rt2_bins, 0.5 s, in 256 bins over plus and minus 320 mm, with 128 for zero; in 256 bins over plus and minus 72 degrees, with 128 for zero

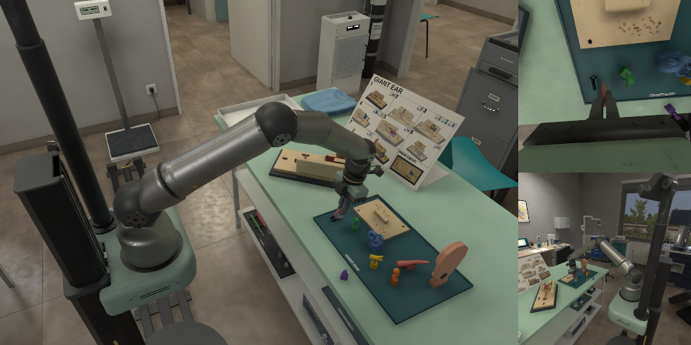R 628 -49 69, -17 0 -99, -1 -100 0, 5. Base. Camera 48 -720 920, 31 71 -63, 91 -42 -2

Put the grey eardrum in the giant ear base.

0 134 145 150 128 128 89 255 128 128 128
